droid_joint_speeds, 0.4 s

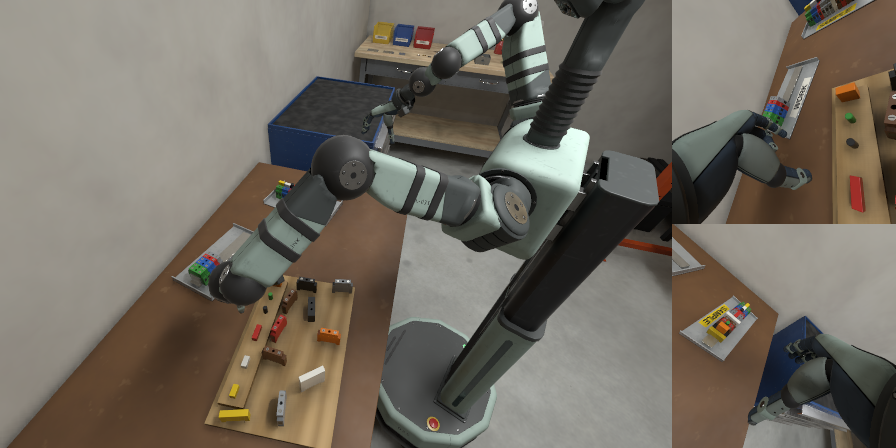R joints 150 19 54 123 55 -4 8, 460 -87 278, 0 0 -100, 100 0 0, 81, tips 13 -10 103, 18 89 104, 3 89 105, -11 90 102. L joints 125 35 -45 81 -56 -13 -43, 468 506 105, -1 -1 -100, -94 35 1, 36, tips 13 -6 105, 13 -72 105, 5 -36 62, -9 -33 55. Torso joints 779. Base. Camera 72 726 718, 40 -62 -68, -82 -58 5

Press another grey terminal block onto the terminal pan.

[0.00, 0.00, 0.00, 0.00, 0.00, 0.00, 0.00, 0.00, 0.000, 0.000, 0.000, 0.000, 0.000, 0.000, 0.000, 0.000, 0.000, 0.000, 0.000, 0.000, 0.13, 0.40, -0.44, -0.09, -0.52, -0.40, -0.67, 0.55, 0.000, 0.000, 0.000, 0.000, 0.000, 0.000, 0.000, 0.000, 0.000, 0.000, 0.000, 0.000, 0.001, 0.000, 0.000, 0.000]
